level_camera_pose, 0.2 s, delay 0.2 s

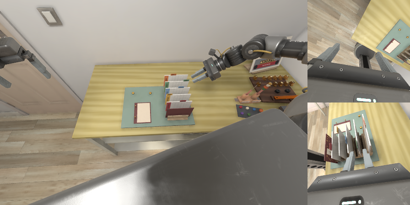R 226 487 471, -74 67 -4, -5 0 100, 25. L -424 293 281, 0 100 0, 94 0 34, 110. Base. Head -20 57. Camera 1455, 0 84 54, 100 0 0
R556622368426567496495500600025 L394573320500600500594500534110 B500500500 E500500

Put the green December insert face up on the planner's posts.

R552626368
